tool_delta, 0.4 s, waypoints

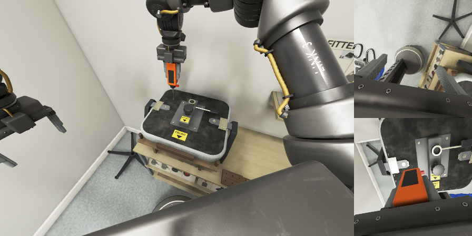R -20 291 501, 0 100 -1, 96 -1 -28, 42. L -387 299 158, -9 99 -14, 34 16 93, 110. Base. Head -15 50. Camera 752, 0 77 64, 100 0 0

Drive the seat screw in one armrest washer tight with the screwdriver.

R493454535500501510490 L500500500500500500500 B500500500
